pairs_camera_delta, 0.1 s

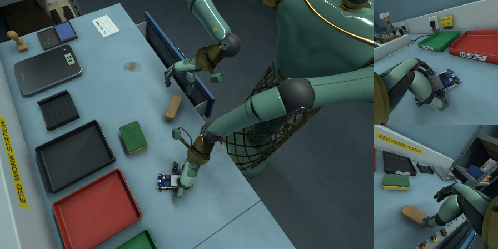R -26 -116 641, -23 62 75, -92 -38 3, 55, tips 12 6 105, 17 73 106, 4 73 105. L -42 171 623, -55 37 75, -2 -90 43, 33, tips 13 -8 92, 12 -70 92, 5 -37 60. Camera 645, 2 -43 -90

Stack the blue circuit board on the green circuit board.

R: position x=+0 y=+0 z=+0 grip=+1 thumb thumb_x=+0 thumb_y=-1 thumb_z=+0 index index_x=+0 index_y=+0 index_z=+0 middle middle_x=+0 middle_y=+0 middle_z=+0 | L: position x=+3 y=-5 z=-11 grip=+2 thumb thumb_x=+0 thumb_y=+0 thumb_z=+0 index index_x=+0 index_y=-2 index_z=+1 middle middle_x=+0 middle_y=+0 middle_z=+2
